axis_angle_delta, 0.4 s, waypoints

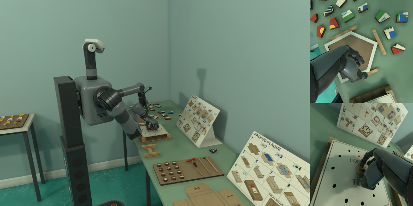R 499 93 39, 2 5 -100, 78 -62 -2, 7, tips 16 29 107, 25 60 109, 6 45 64, -13 42 57. L 599 356 108, 9 -71 -70, -8 -71 70, 29, tips 17 -24 124, 26 -69 125, 6 -70 125, -15 -70 121. Base. Camera -291 -1381 830, 46 83 -32, 87 -49 -2

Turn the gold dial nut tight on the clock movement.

right position: 0.0 0.0 0.0; rotation: -0.25 0.15 0.96 0.6; gripper: 0.6; thumb: 0.0 0.0 0.0; index: 0.0 0.0 0.0; middle: 0.0 0.0 0.1; ring: 0.0 0.1 0.0
left position: 0.0 0.0 0.0; gripper: 2.9; thumb: 0.0 0.0 0.0; index: 0.0 -0.1 0.0; middle: 0.0 0.0 0.0; ring: 0.0 0.0 0.0
base: 0.0 0.0 0.0
